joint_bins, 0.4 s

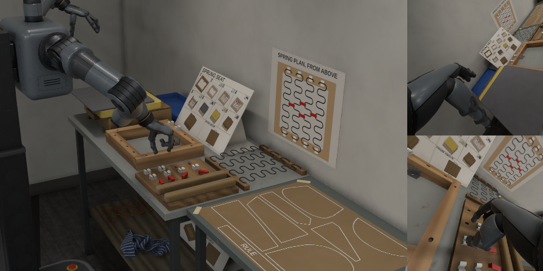R joints 25 77 -77 133 1 -71 110, 415 -240 77, 0 -1 -100, 94 -35 1, 21, tips 17 21 123, 26 72 125, 6 44 75, -13 40 67. L joints -5 55 48 117 89 -95 -22, 430 489 393, 16 -7 -98, -86 49 -18, 96, tips 17 13 122, 29 -106 123, 6 -107 125, -18 -107 121. Torso joints 759. Base. Camera -581 -1996 960, 52 77 -38, 83 -56 1

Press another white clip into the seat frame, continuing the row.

116 132 125 119 113 143 135 54 128 128 128 128 128 128 128 128 128 128 128 128 128 128 129 129 128 128 128 255 128 128 128 128 128 128 128 128 128 128 128 128 128 128 128 128
